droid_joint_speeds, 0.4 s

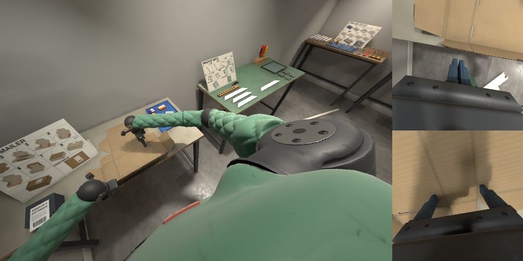R joints 49 23 -71 78 53 -82 -38, 803 -56 15, 0 0 -100, 100 -2 0, 99. L joints 22 51 -59 127 25 -81 62, 544 203 89, 34 -1 -94, -6 -100 -1, 4. Torso joints 933. Base. Camera 120 -43 845, 49 -38 -79, -60 -80 0

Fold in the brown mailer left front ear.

[0.00, 0.00, 0.00, -0.01, 0.00, 0.01, -0.01, 0.10, 0.03, -0.07, 0.03, -0.35, 0.05, 0.21, -0.09, 0.94, 0.001, 0.000, 0.000, 0.000]
